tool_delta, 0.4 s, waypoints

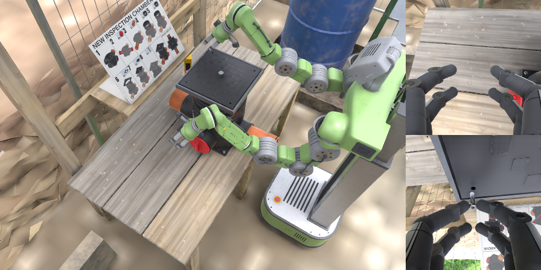R 37 1004 1173, -46 84 30, -59 -3 -81, 8, tips 18 -12 146, 18 12 147, -18 10 146, -18 -10 146. L -102 1159 759, -54 82 18, 45 10 89, 45, tips 19 30 147, 18 -31 146, -18 -31 147, -18 31 147. Base. Camera 1474, 0 83 55, 100 0 0

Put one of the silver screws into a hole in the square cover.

R507502509499501500496t500502499i500498499m500500500r500500500 L500500500500500500501t500499500i500500501m500500500r500500500 B500500500
